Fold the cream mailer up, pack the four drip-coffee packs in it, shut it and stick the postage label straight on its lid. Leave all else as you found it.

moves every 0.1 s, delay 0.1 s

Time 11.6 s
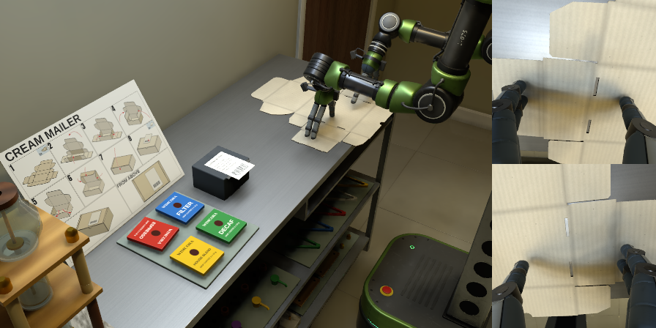C537 R600718643485599508557502582126t500425646i512573647m488570648e691663615 L556723599496600503556500583126t500575645i512426647m488426646e618663532

R554498464516502516500 L501505499497500503500
R555499465516502515500 L501506499
R553502466516502515500
R545512473515502515500 Lt500498501
R534523481514501514500 Lt500497501
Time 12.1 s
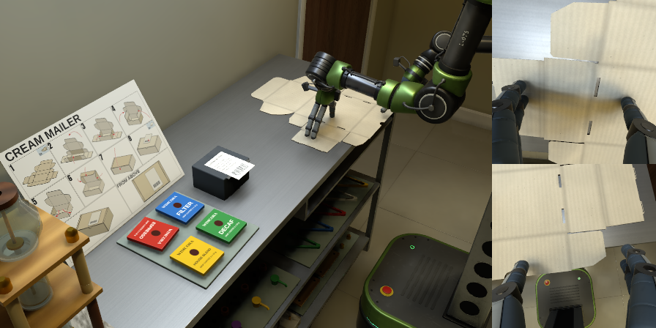C537 R623718628465588532560495580126t500425646i512574647m488574647e732652606 L556723599494600502556502583126t500577645i512426647m488427647e618663532

R513532493510501512500 Lm500500499
R493537503507500510500 Lt500497501
R484528509504500506500 Lt500497502
R486513508
R492495505501500501500
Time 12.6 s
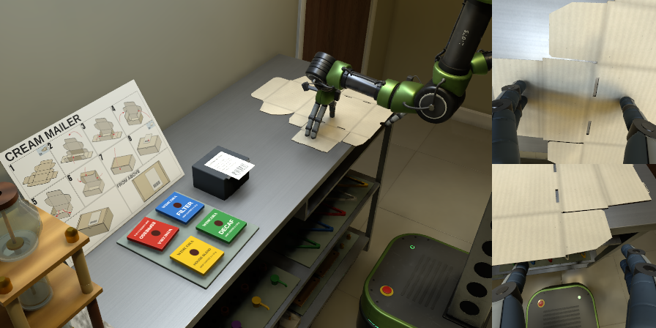C537 R625730627453577543561493579126t500425646i512574647m488574647e740648619 L556723599494600502557501582126t500576645i512426647m488426646e618663532

R495482503
R496474503 Lm500500501
R494469504
R489467506 Lt500496501
R483465510
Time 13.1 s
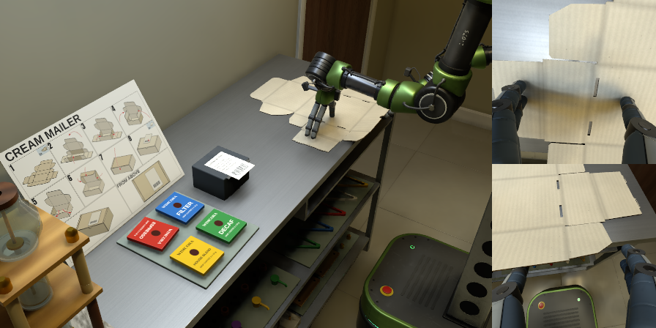C537 R623722629452576544561493579126t500426646i512574647m488574647e741647616 L556723600494600502556501583126t500576645i512426647m488425646e618663532

R476468515
R471474519 L501506498497501501500t500496502m500502501
R467484521t500498499
R467493522 Lt500495502
R470501520
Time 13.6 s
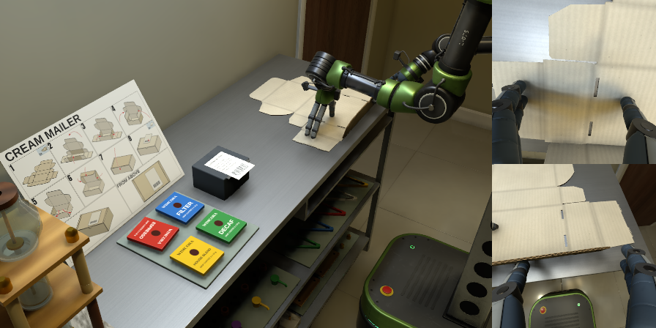C537 R613711635453577543560492579126t500426646i512574647m488574647e734651608 L556723600494600502556502583126t500577645i512426647m488426647e618663532

R476506516 Lt500494502
R484507511 Lt500494503m500502500
Rt500499500
hold
L502506497t500493503
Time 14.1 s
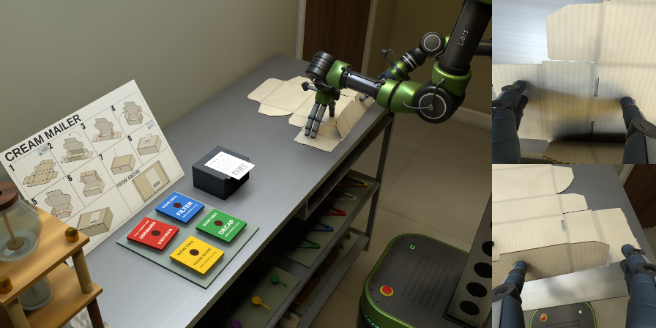C537 R605713641452576543560493579126t500423645i512574647m488574647e724656606 L556723600494600502556502583126t500576645i512426647m488426647e618663532

hold
Rt500501500
R511497500498501497500
R529492500495501492500 Lt500492503
R544493502492502487500t500502501
R550498506492502485500t500503502
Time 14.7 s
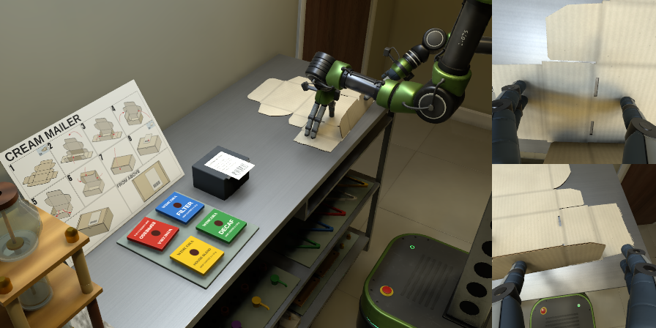C537 R611711641456580540560493580126t500423644i512574647m488574647e726655604 L556723600494600502556501583126t500576645i512426647m488426646e618663532

R549505512491502483500 Lt500492503
R547510518491502482500t500502501
R540513524490501481500t500500499 Lt500492503
R533512528489501481500
R517505529491501485500
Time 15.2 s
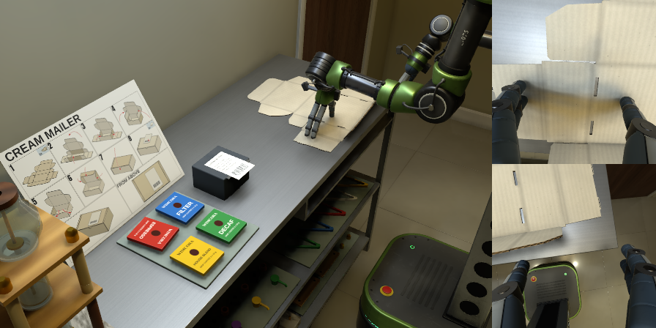C537 R631715647479593529559489580126t500426646i512574647m488574647e722653591 L556723600494600502556501583126t500576645i512426647m488426646e618663532

R499494528494501490500t500499500 Lt500491503
R482489523497500494500
R471489517498500496500 Lm500502501
R464492509497500495500
R461494502495500493500 Lt500491504
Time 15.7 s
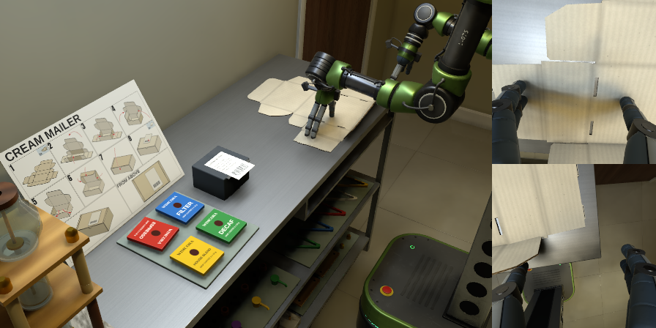C537 R629713657491597521558488580126t500425645i512574647m488574647e706660599 L556723600494600502556501583126t500576645i512426647m488426646e618663532

R462496493494500491500
R465499485493500490500
R472501479494500491500
R479503475495501493500 Lm500502501
R487506472496501495500t500491496
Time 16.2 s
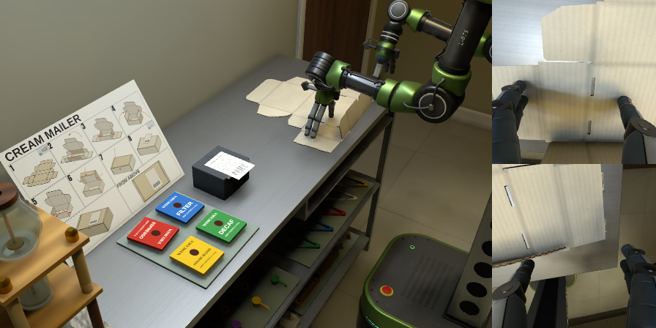C537 R613712654505599513556487582122t500435649i512574647m488574647e693663614 L556723600494600503556501583126t500571647i512426647m488426647e618663532

R492510471496501496500t500483494 Lt500497501m500500501
R498511475t500487494 Lt500499500m500499500
R504513478t500491496 Lt500499500
R506511484499500500500 Lt500501500
Rt500497499 Lt500501500m500498499
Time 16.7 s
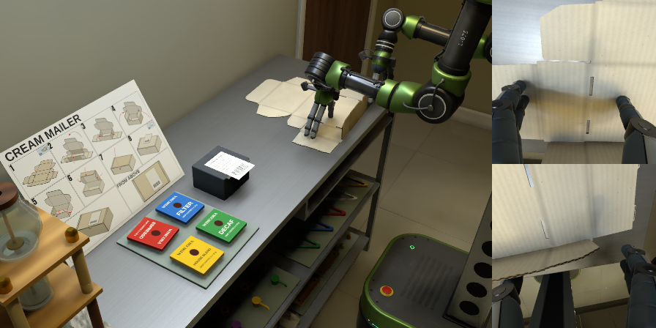C537 R611716642510599509556487582126t500420643i512574647m488574647e693663615 L556723599495600503556501583126t500571647i512426647m488427648e618663532

Rt500501500 Lt500502500
Rt500502501 Lt500502499
Rt500503502 Lt500503499m500499499
Rt500503502 Lm500499499
Rt500504502 Lt500503499
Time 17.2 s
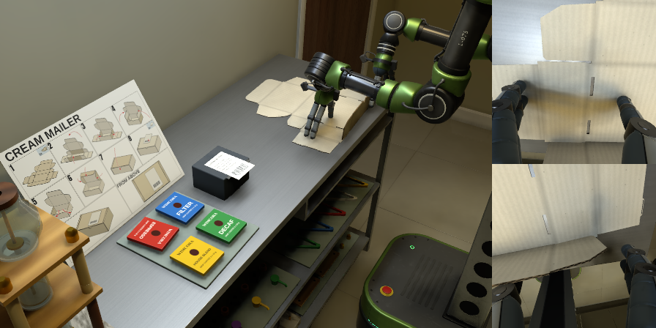C537 R612717641510599508556488582126t500420644i512574647m488574647e694663614 L556723599495600503556501583126t500573647i512426647m488426647e618663532

Rt500504501 Lt500503499
R500500502
Rt500502500 Lt500503499
Lt500502498
hold
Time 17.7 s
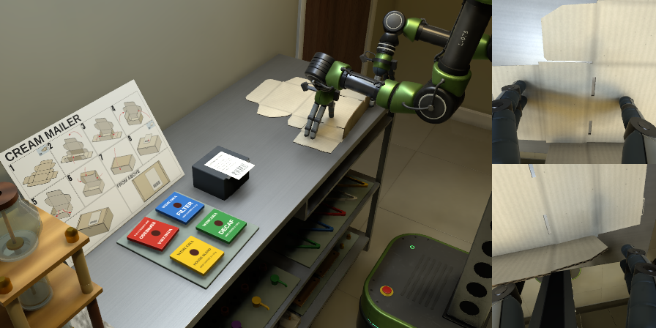C537 R612717641510599508556488582126t500426645i512574647m488574647e694663614 L556723599494600502556501583126t500575646i512426647m488425646e618663532

hold
hold
R502489517t500499500 L498495495497498501500t500501500m500501501
R506479534500501502500 L492486491498495500500
R515478547501502505500t500499500 L483483486498492500500t500500501
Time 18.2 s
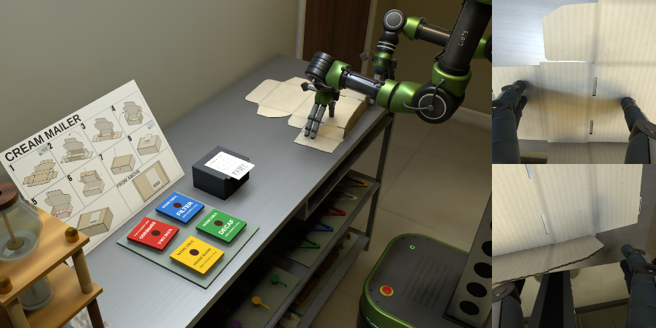C537 R612715644510599508556488582126t500425645i512574647m488574647e694663614 L556723598494600501555502583126t500577644i512426647m488425646e618663532

R522487549501504507500 L476485483499490499500t500499501
R512497547500509506500 L473491480499488499500
R495504544498513504500 L471494479500486499500
R480508543497517502500 L470497479500486498500t500499500
R475509542497518502500 L469499479500486498500
